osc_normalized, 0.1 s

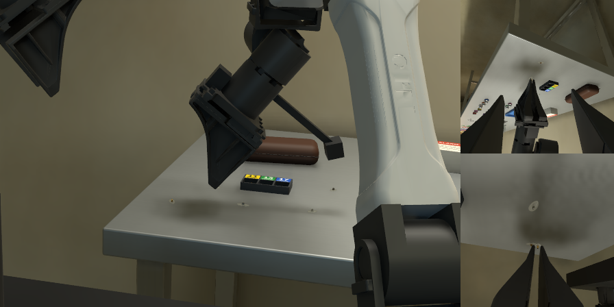R 448 -60 38, -12 61 -79, -98 -20 -1, 6. L 346 129 165, 34 -51 -79, 80 59 -4, 75. Camera -463 -259 332, 94 19 -27, 21 -98 5

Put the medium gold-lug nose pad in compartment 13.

[0.115, -0.066, 0.007, 0.004, -0.005, -0.056, 0.87, 0.000, 0.000, 0.000, 0.000, 0.000, 0.000, -1.00]
